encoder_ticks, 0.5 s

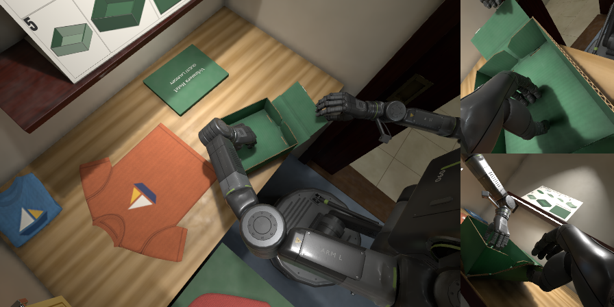R joints -21 37 -10 127 -86 9 115, 370 -142 120, 64 48 -60, 49 36 80, 24, tips 14 26 124, 21 65 125, 5 66 125, -12 72 122, -28 67 109. L joints 72 21 -90 51 119 -71 -92, 516 92 18, 0 0 -100, 36 93 0, 41, tips 14 -18 125, 21 -74 125, 4 -73 125, -13 -73 122, -27 -75 109. Torso joints 323. Base. Camera 368 413 857, 19 -31 -93, -76 -64 6
1808,2472,1932,3490,1075,2149,3356,24,14,26,124,21,65,125,5,66,125,-12,72,122,-28,67,109,2868,2281,1023,2624,3404,1243,997,41,14,-18,125,21,-74,125,4,-73,125,-13,-73,122,-27,-75,109,323,0,0,2048

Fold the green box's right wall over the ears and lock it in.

1830,2437,1939,3502,884,2187,3538,30,15,23,125,21,66,126,4,68,125,-12,68,122,-28,70,110,2854,2276,1021,2609,3402,1248,984,36,16,-22,125,20,-74,126,4,-72,125,-13,-72,122,-27,-75,109,322,0,0,2048
